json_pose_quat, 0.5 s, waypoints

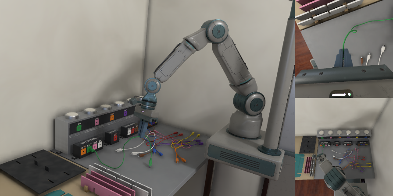R 413 372 172, 5 20 -98, 97 -22 0, 2. Camera -155 1229 573, 53 -82 -22, -83 -55 8
{"arm": {"position": [0.413, 0.372, 0.172], "rotation": [0.065, -0.778, -0.619, -0.081], "gripper": 0.002}}

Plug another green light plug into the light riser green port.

{"arm": {"position": [0.353, 0.393, 0.076], "rotation": [0.071, -0.727, -0.678, -0.075], "gripper": 0.000}}
